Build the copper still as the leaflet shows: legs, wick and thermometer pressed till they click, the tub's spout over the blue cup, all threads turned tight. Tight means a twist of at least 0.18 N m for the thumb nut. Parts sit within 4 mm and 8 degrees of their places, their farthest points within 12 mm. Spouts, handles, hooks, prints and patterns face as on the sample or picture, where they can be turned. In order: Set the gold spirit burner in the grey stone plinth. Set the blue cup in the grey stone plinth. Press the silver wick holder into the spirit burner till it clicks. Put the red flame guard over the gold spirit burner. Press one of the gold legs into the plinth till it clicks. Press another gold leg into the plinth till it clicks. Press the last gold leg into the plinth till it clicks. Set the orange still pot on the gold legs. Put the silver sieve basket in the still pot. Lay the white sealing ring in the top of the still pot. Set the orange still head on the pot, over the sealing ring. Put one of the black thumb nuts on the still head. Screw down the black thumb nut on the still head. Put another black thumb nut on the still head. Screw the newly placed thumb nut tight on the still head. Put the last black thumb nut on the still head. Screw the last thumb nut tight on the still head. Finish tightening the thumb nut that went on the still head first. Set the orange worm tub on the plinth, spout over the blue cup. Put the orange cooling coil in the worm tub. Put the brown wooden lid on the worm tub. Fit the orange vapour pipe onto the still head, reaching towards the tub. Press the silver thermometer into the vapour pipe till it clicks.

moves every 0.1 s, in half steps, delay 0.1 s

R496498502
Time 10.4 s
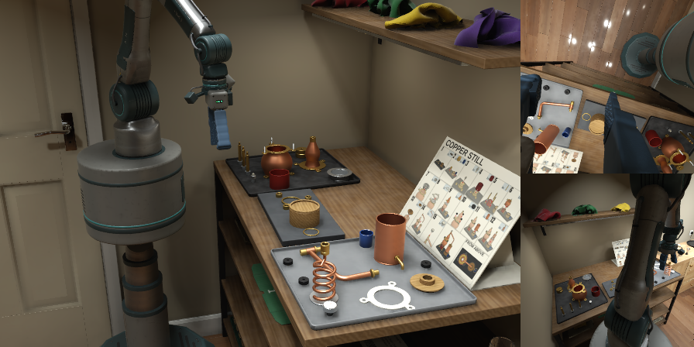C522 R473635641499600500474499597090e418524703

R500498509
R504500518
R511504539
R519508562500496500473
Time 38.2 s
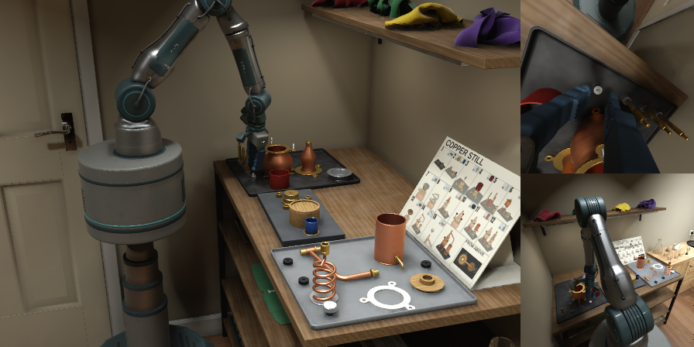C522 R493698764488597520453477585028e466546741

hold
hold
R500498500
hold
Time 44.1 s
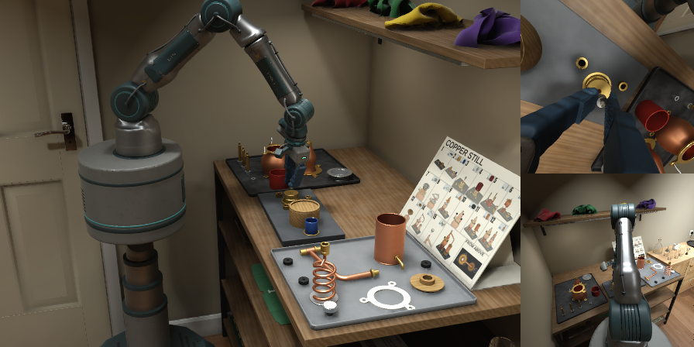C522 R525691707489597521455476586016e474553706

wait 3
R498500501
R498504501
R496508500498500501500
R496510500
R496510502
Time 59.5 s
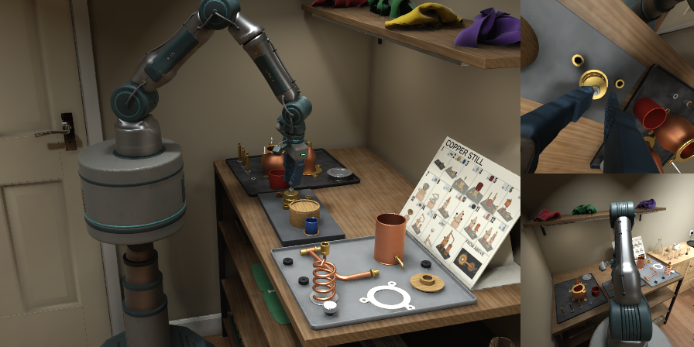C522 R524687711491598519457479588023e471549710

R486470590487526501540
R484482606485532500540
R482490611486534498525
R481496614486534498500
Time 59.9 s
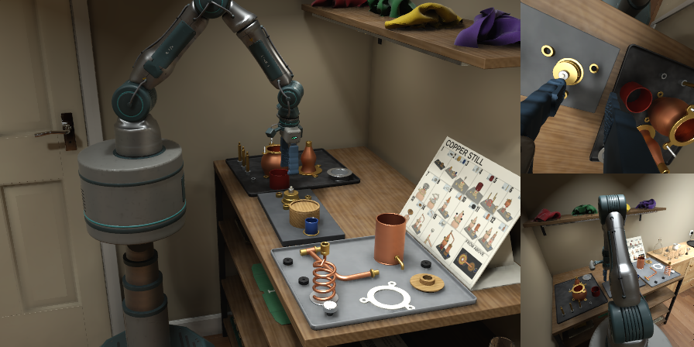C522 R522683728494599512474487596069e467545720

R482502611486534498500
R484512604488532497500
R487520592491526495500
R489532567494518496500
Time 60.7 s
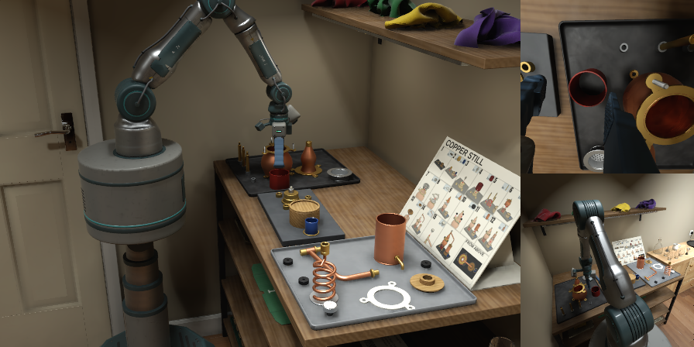C522 R517693758499600499502501600086e468549743

hold
hold
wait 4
R498498496
hold
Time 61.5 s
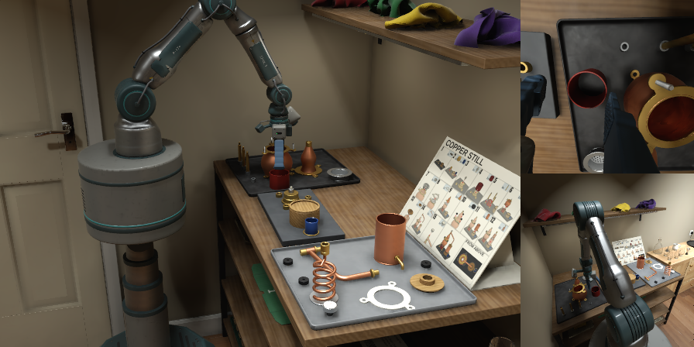C522 R518694758499600500502500600086e468549743

hold
hold
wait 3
R499504503501500497500
R498512505
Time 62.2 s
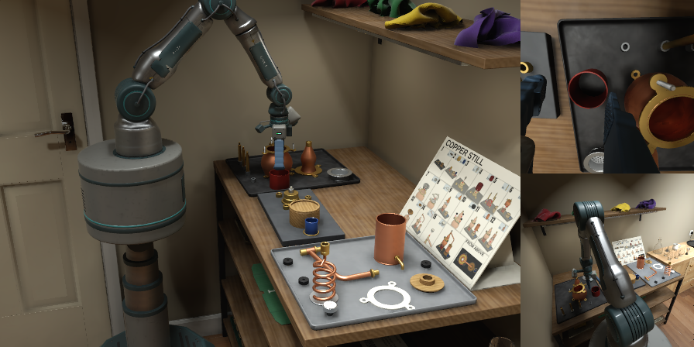C522 R518694758500600500502500600086e469549743

R498526505
R499534503
R499534498499498498500
R498528496
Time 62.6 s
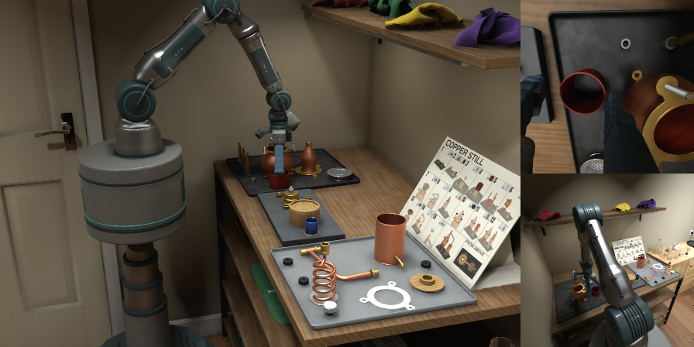C522 R518701759500600500502500600086e472553745

R498520495
R498514495
hold
hold
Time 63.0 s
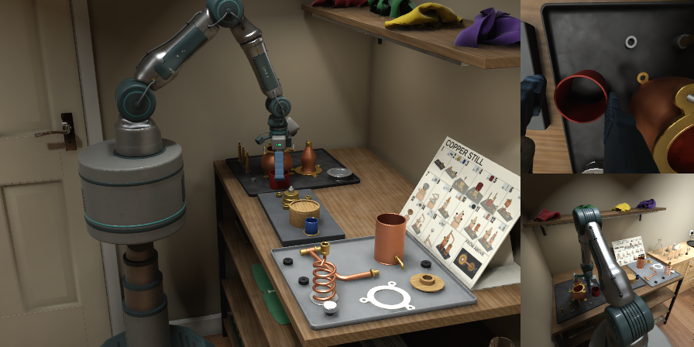C522 R518704758501600500501500600086e474555745

R498496501502500499479
hold
hold
hold
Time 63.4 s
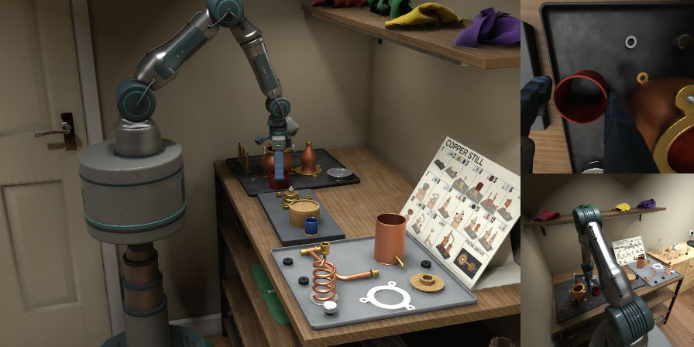C522 R518704758501600500501500600072e474555745

hold
hold
R497498499500500500492
hold
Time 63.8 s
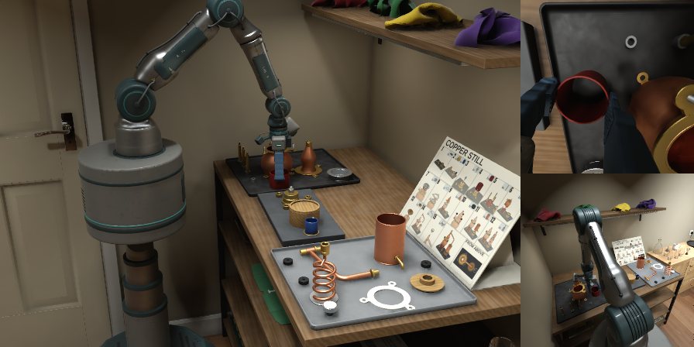C522 R518704758501600500501500600071e474555745

hold
R499490498
R499482498
R498468496
R498458490
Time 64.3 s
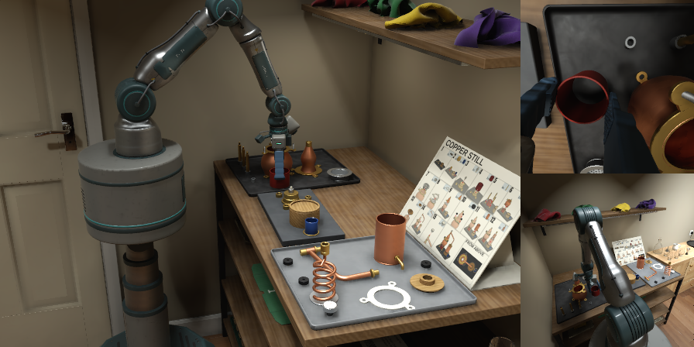C522 R518701758501600500501500600071e472553744

R503444472500496500500
R505436452498492501500
R508436430500488500500
R510442414500486500500
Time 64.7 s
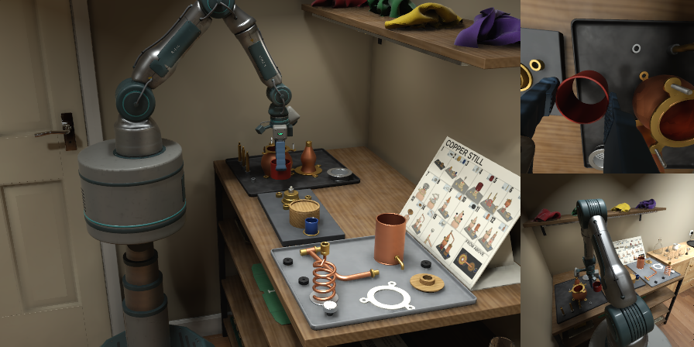C522 R519689749501600500496500600071e466545737

R512450405498486501500
R513458402498486501500
R513466402498486501500
R513476402498486501500
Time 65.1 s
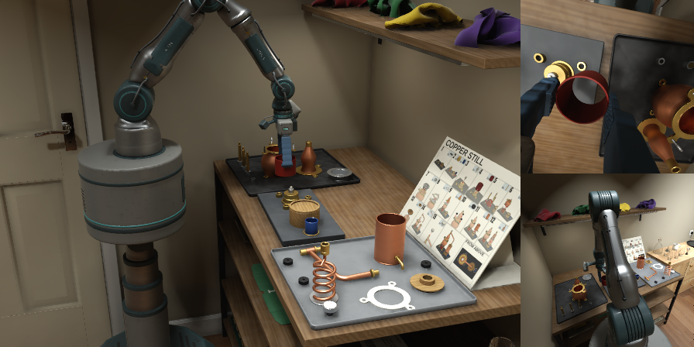C522 R522681729500600501486499599071e462541725

R511496414497488499500
R507516429497490499500
R504534454
R503540477
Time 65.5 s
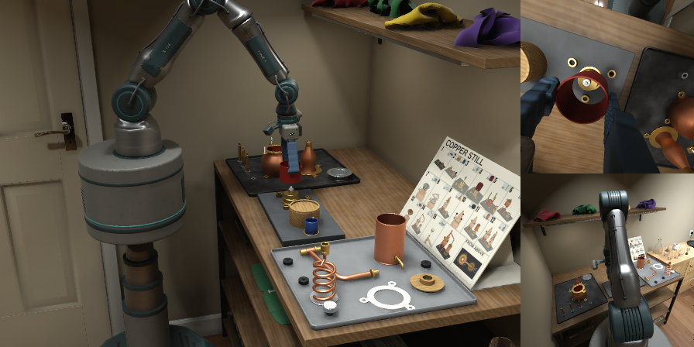C522 R524682715500600501479499598071e464542719

R499536494
R497522499
hold
R498500501500498500500
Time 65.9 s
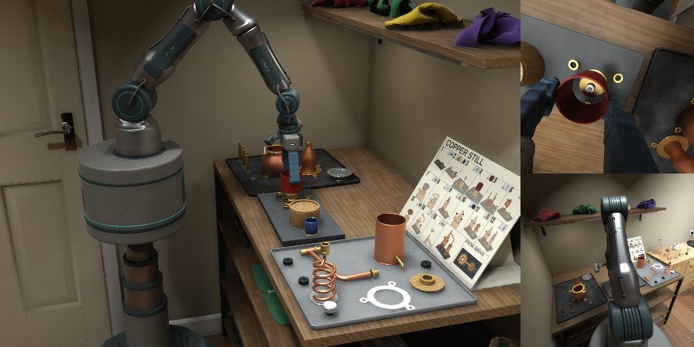C522 R524689713500600500479500598071e469546717

hold
R498498501500500500500
hold
R496496502
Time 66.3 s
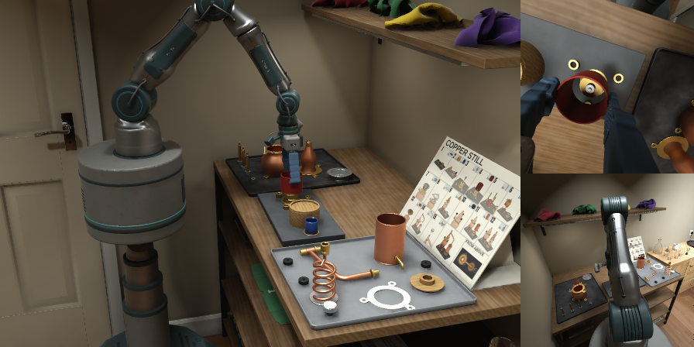C522 R524689713500600500479500598071e469546717

hold
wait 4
R497496503
hold
hold
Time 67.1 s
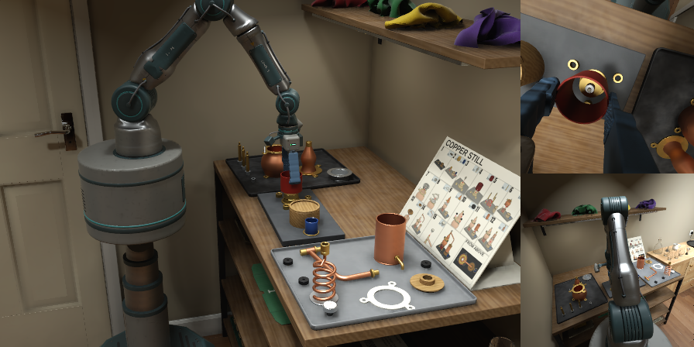C522 R524689713500600500478500598071e469546717

hold
R496506502
R496514502
R496526502
R498532501
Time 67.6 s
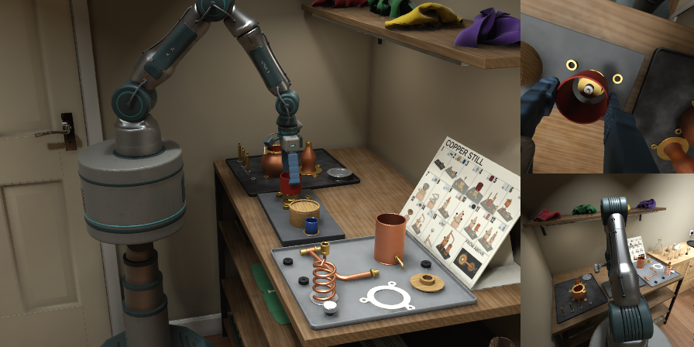C522 R524691713500600500478500598071e471548717

R498528501
R498518501
R498506501
hold
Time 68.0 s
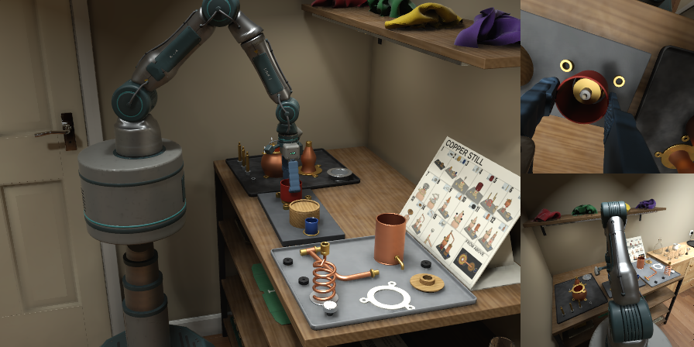C522 R524697713500600501478500598071e474551717

hold
hold
R496500502
R498504501
R498506501
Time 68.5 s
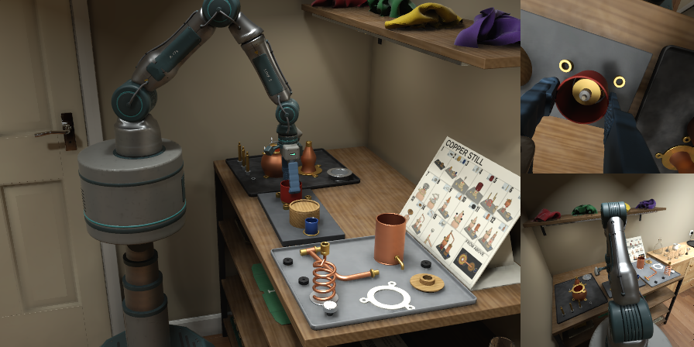C522 R524698713500600501478500598071e474551717

R498508501
R496508502
R496508502
R498506501
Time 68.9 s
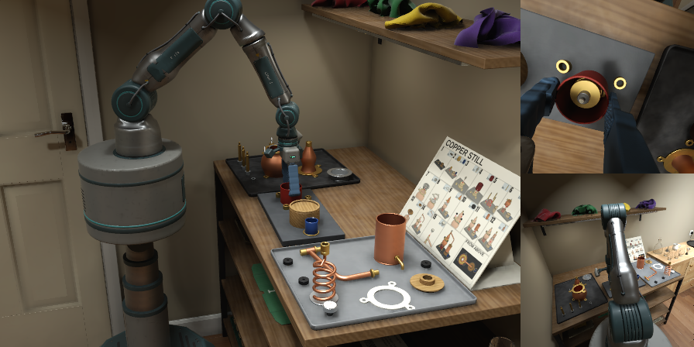C522 R524699713500600500479500598071e475553717

R498496501
hold
hold
hold
hold
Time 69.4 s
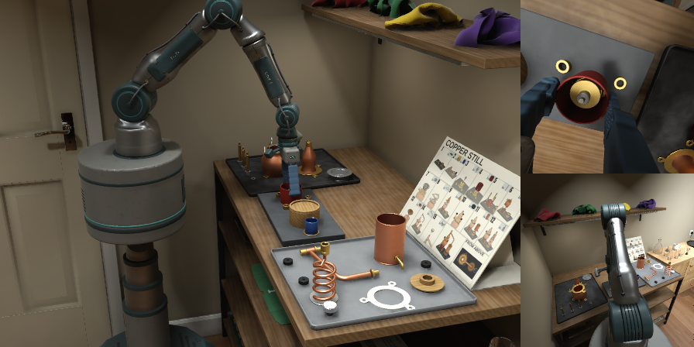C522 R524699713500600501478500598071e475553717

hold
R498498501500500500510
hold
hold
hold
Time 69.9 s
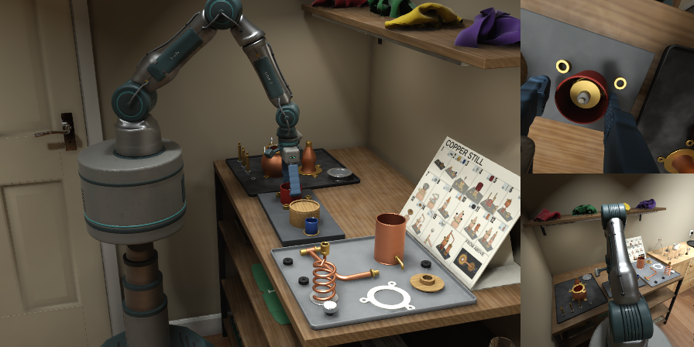C522 R524699713500600501478499598082e475553717

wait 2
R497492503
R496482506
R496468506
R495456504
